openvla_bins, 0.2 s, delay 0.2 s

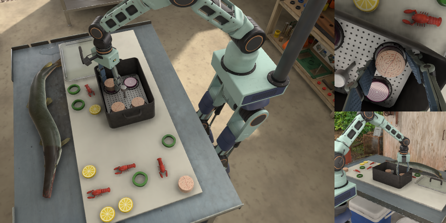R -253 -129 1197, -3 62 78, -83 -46 33, 66. Base. Camera 957, 1 -59 -81

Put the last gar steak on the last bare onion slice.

133 115 99 128 128 128 121 128 128 128
